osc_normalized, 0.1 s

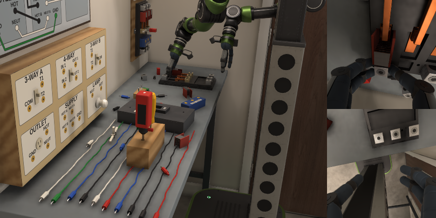R 133 -148 966, 1 0 -100, -11 -99 0, 69, tips 0 -43 145, 12 43 147, -12 42 147. L 419 -242 891, 32 -14 -94, 3 99 -14, 20, tips 0 19 145, 12 -18 146, -12 -18 147. Base. Camera -35 1703 1492, 22 -90 -38, -97 -25 4

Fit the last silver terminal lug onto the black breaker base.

[0.000, 0.000, 0.000, 0.000, 0.000, 0.000, -0.10, 0.000, 0.000, 0.000, 0.000, 0.000, 0.000, 0.000, 0.000, 0.000, 0.001, 0.001, -0.005, 0.000, 0.000, 0.000, 0.92, 0.000, 0.017, 0.008, 0.000, -0.011, 0.006, 0.000, -0.009, 0.006, 0.000, 0.000, 0.000]
